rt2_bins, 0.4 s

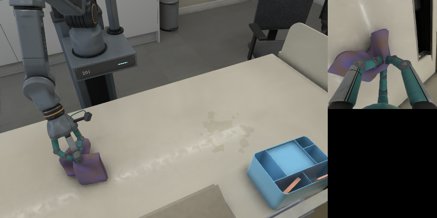R 608 -177 85, 48 13 -87, 63 -74 24, 8, tips 0 -7 145, 8 9 148, -13 11 141. Camera 1159 -114 768, -65 29 -70, 42 91 0

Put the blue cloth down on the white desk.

0 125 116 106 128 126 122 199 128 128 128 127 128 128 128 128 128
